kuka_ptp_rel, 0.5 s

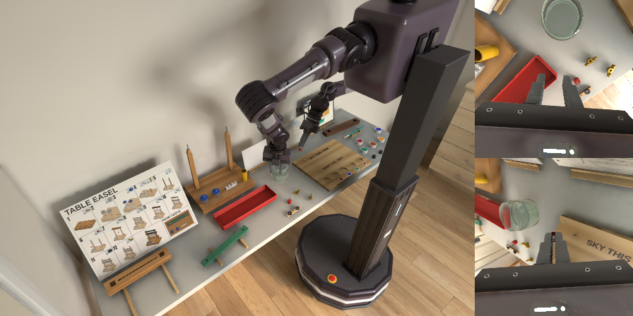R joints 18 18 -61 82 -47 -31 -89, 314 88 873, -5 53 -85, 25 -81 -52, 5. L joints 15 80 -75 117 -31 -31 56, 231 321 901, 7 -3 -100, -76 -65 -3, 28. Torso joints 945. Base. Camera -463 943 1797, 64 -40 -66, -58 -82 -7

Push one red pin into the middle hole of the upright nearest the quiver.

R: PTP_REL {A1 -0.85, A2 -6.52, A3 4.04, A4 -6.98, A5 0.52, A6 1.49, A7 8.93}
R: GRIP(0.5)
L: PTP_REL {A1 -3.06, A2 -4.71, A3 -0.49, A4 -3.21, A5 17.56, A6 13.15, A7 -12.24}
